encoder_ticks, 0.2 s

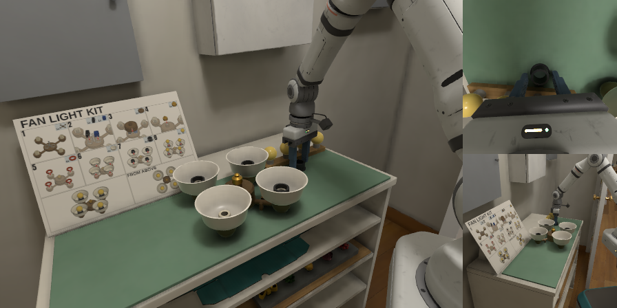R joints 43 35 107 1 38 -25, 442 -353 35, 1 0 -100, 32 95 1, 50. Torso joints 491. Base. Camera 216 378 429, 49 -76 -43, -85 -52 -7
2537,2448,3263,2056,2478,1768,50,491,0,0,2048

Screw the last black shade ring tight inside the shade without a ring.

2537,2452,3266,2057,2471,1768,50,491,0,0,2048
